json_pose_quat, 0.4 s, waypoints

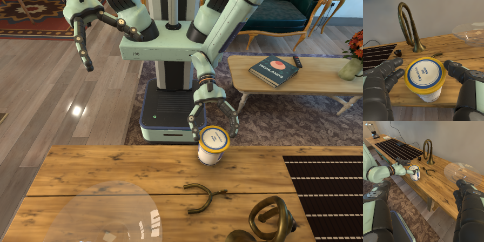R 485 -161 355, 57 64 -52, 71 -70 -10, 152, tips 0 -92 177, 15 90 178, -15 90 178. L 650 164 150, 91 11 -40, 7 -99 -11, 99, tips 0 61 177, 15 -59 178, -15 -60 178. Camera 994 43 653, -62 1 -79, -1 100 2
{"right": {"position": [0.485, -0.161, 0.355], "rotation": [0.227, -0.814, -0.312, -0.435], "gripper": 0.152, "thumb": [0.000, -0.092, 0.177], "index": [0.015, 0.090, 0.178], "middle": [-0.015, 0.090, 0.178]}, "left": {"position": [0.650, 0.164, 0.150], "rotation": [0.065, -0.837, -0.001, -0.543], "gripper": 0.099, "thumb": [0.000, 0.061, 0.177], "index": [0.015, -0.059, 0.178], "middle": [-0.015, -0.060, 0.178]}}

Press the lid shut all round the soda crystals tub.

{"right": {"position": [0.485, -0.162, 0.355]}, "left": {"position": [0.649, 0.165, 0.151], "rotation": [0.065, -0.838, -0.001, -0.542], "gripper": 0.120, "thumb": [0.000, 0.073, 0.177], "index": [0.015, -0.071, 0.179], "middle": [-0.015, -0.073, 0.178]}}
